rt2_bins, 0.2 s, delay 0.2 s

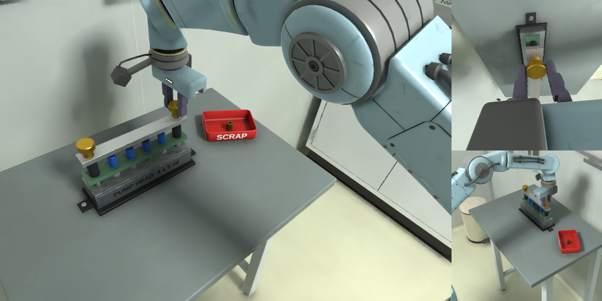R 739 54 153, 0 0 -100, -99 -14 0, 28. Camera 297 335 527, 50 -52 -69, -65 -75 8

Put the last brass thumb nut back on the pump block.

0 125 124 128 128 128 45 253
